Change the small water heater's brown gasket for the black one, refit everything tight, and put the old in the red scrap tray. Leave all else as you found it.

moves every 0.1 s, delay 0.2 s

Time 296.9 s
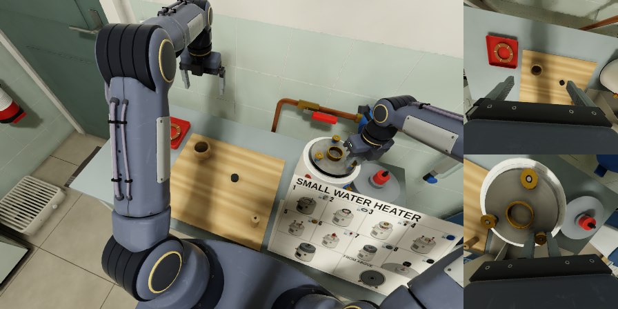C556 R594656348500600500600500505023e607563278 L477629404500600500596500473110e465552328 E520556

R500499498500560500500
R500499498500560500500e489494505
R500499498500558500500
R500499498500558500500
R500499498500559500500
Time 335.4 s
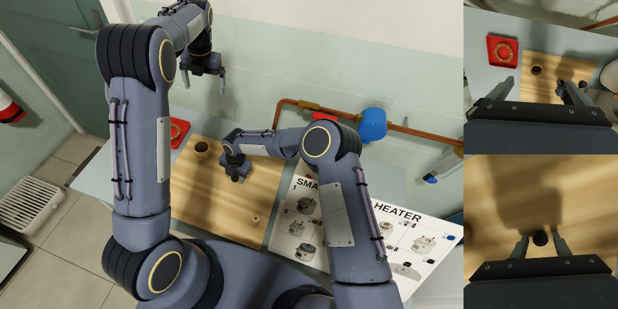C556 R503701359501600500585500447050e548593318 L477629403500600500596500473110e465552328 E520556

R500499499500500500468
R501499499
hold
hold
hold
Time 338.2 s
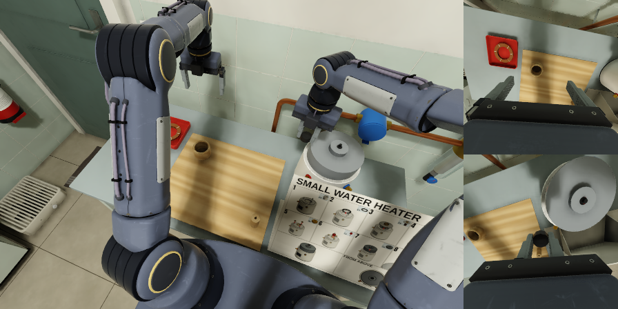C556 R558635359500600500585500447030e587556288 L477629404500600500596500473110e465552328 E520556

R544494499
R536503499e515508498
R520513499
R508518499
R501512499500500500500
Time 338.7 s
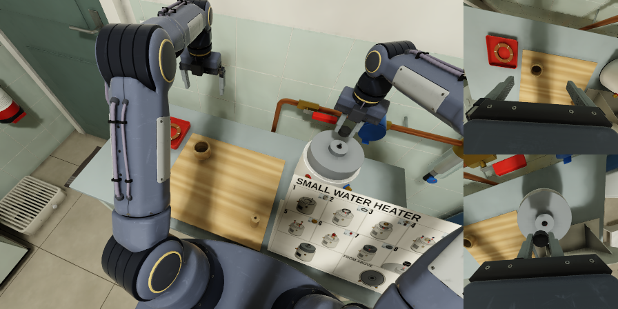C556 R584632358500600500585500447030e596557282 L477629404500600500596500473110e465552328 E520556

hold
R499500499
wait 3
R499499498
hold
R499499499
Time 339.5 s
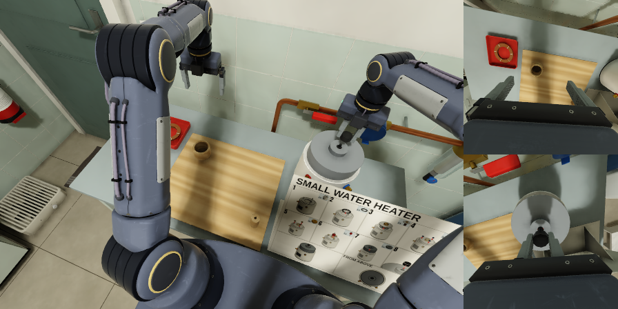C556 R585636358500600500585500447030e597558283 L477629404500600500596500473110e465552328 E520556

hold
hold
hold
R499510499
R499520499
R500523498
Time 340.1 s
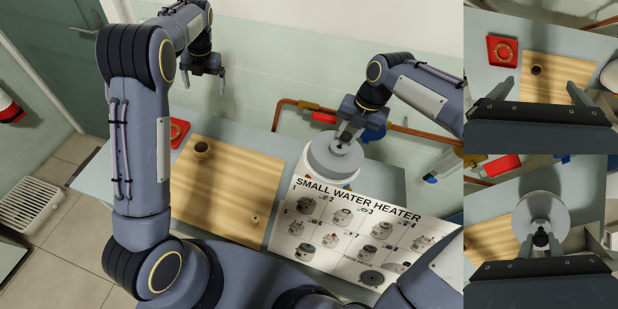C556 R584636358500600500585500447030e597558283 L477629404500600500596500473110e465552328 E520556

R501518499
R500513499
R500511498
R500505498
R499504498
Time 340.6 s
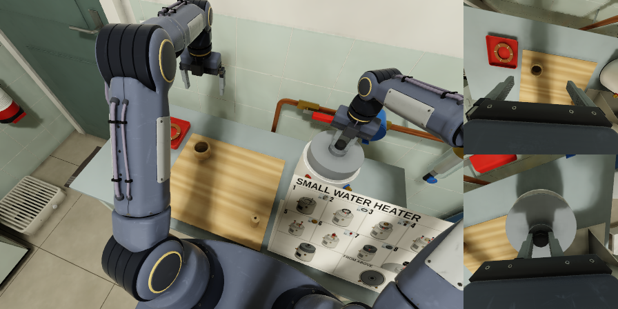C556 R584647358500600500585500447030e598561286 L477629404500600500596500473110e465552328 E520556

hold
hold
R499501498
R499498498
hold
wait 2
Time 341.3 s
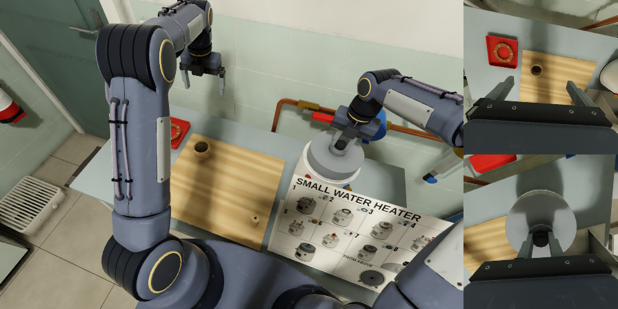C556 R584646358501600500585500447030e597561285 L477629404500600500596500473110e465552328 E520556

hold
R499498498500500501520
hold
hold
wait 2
R500499500500500500500
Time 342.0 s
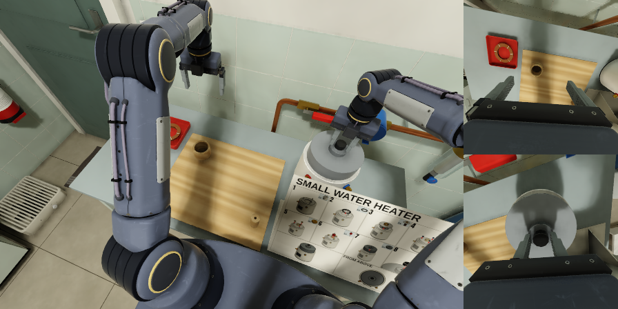C556 R584646358500600500585500447047e598560285 L477629403500600500596500473110e465552328 E520556

R500498500
R500489499
R500478497
R498467492
R496460484
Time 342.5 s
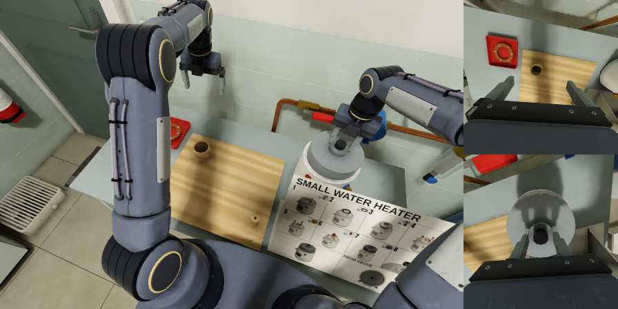C556 R584642358500600500585500447050e597559284 L477629404500600500596500473110e465552328 E520556

R493459474
R492463467e499480469
R491467463
R491470461
R492476467
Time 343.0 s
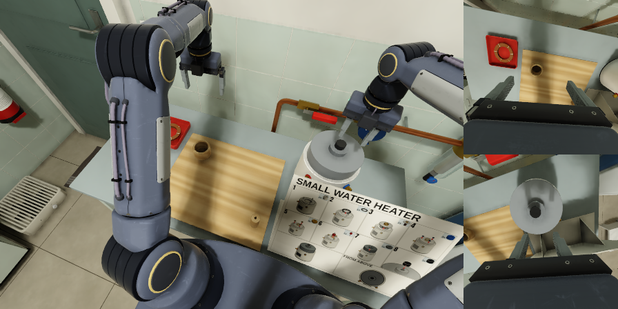C556 R581623346500600500585500447050e596550272 L477629404500600500596500473110e465552328 E520556

R494484476
R497491487
hold
hold
hold
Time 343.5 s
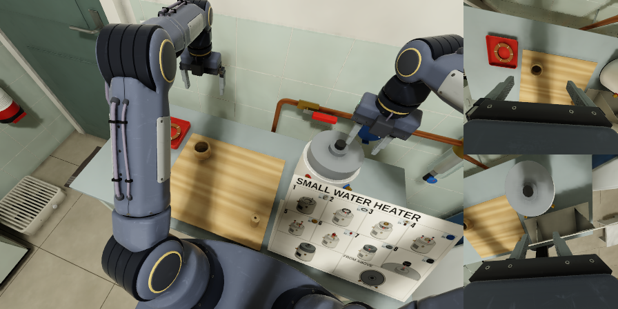C556 R578614334500600500585500447050e593542258 L477629404500600500596500473110e465552328 E520556

hold
hold
hold
hold
hold
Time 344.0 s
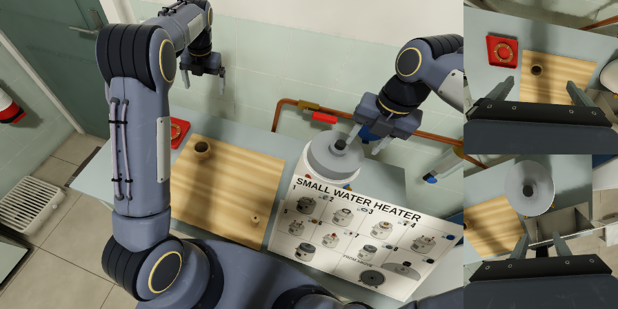C556 R578614334500600500585500447050e593542258 L477629404500600500596500473110e465552328 E520556

hold
hold
hold
hold
hold
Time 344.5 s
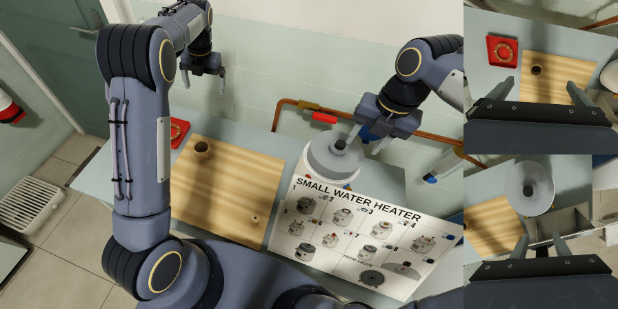C556 R578614334500600500585500447050e593542258 L477629404500600500596500473110e465552328 E520556

done
